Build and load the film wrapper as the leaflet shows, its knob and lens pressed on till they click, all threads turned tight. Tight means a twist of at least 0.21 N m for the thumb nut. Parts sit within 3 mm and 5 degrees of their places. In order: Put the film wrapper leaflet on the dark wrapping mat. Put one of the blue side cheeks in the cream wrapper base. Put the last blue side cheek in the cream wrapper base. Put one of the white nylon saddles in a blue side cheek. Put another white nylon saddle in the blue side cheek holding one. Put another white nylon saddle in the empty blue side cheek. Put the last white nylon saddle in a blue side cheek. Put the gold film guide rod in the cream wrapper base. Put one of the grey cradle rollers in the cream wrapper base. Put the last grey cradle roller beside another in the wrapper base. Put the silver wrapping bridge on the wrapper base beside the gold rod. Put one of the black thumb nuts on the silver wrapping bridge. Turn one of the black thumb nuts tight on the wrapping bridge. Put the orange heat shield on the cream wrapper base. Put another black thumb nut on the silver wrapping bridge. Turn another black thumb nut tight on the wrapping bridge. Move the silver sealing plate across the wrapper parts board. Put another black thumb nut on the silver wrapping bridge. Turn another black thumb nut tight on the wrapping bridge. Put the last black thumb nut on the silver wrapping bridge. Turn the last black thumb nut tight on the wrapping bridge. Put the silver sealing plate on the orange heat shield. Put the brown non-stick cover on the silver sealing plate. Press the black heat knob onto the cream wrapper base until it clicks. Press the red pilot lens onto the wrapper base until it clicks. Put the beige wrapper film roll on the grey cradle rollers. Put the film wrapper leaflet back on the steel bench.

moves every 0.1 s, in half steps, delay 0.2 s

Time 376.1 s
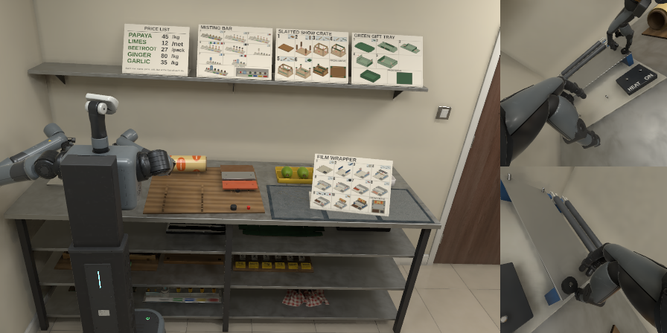C525 R321755786496600507444492582036t514522623i526574625m506575624r487540567e403720701 L271731728500600500508500400053t517501624i528407625m506456575r487460567e229711628

R500504484490500492500t503501500
R501500494493500496500t501503500
hold
hold
L500500500
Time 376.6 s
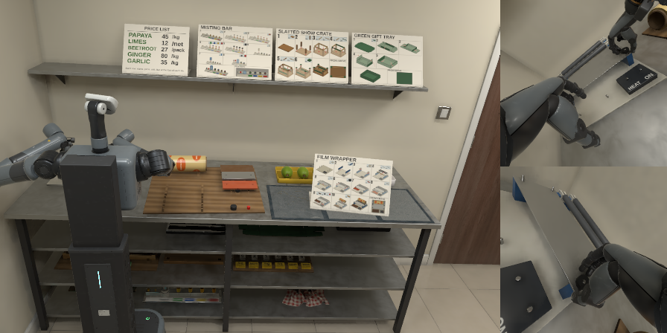C525 R319756780500600501444499583041t517517624i526574625m506575624r487540567e402721701 L270731728500600500508500400053t517501624i528407625m506456575r487460567e229711628

R500500500
hold
hold
hold
R502500500
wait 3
Rt500506500i500495500m500495500
hold
Ri500495500m500495500
